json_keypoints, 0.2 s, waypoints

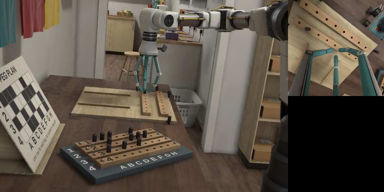R 483 -397 83, 0 1 -100, -12 99 1, 21, tips 0 -17 200, 15 8 200, -15 8 199. Base. Camera 471 1026 453, 1 -96 -27, -100 -3 9
{"arm": {"points": [483.7, -397.8, 202.9, 485.7, -417.2, 82.7, 480.7, -376.3, 83.1], "thumb": [0.0, -17.2, 199.9], "index": [15.0, 8.0, 199.8], "middle": [-14.5, 8.4, 199.4]}, "base": [0.0, 0.0, 0.000]}

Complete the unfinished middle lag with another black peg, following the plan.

{"arm": {"points": [482.3, -476.3, 202.4, 484.3, -496.3, 82.3, 479.4, -455.4, 82.5], "index": [15.0, 8.0, 199.7], "middle": [-13.9, 8.2, 199.3]}, "base": [0.0, -0.1, 0.000]}
